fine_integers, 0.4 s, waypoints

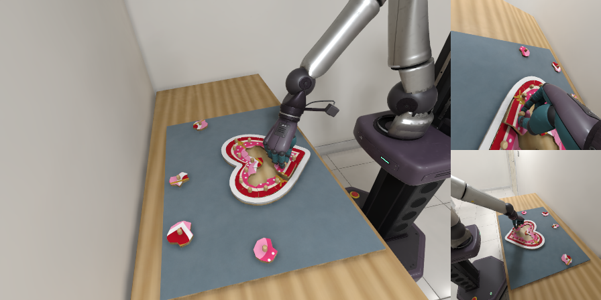R 456 33 58, -9 -9 -99, 77 63 -13, 2, tips 15 33 125, 16 57 126, 6 44 68, -10 41 60, -21 40 54. Base. Camera 673 514 561, -7 -76 -64, -98 18 -11
45626,3320,5800,-13199,-27949,1880,198,1510,3313,12467,1618,5653,12640,625,4369,6763,-971,4111,5980,-2131,4034,5421,0,0,0

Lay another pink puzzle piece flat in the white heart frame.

45764,3369,5318,-13531,-27862,1767,0,1593,3840,12346,1696,5108,12487,624,4365,6769,-983,4136,5977,-2096,4035,5414,-8,-14,0
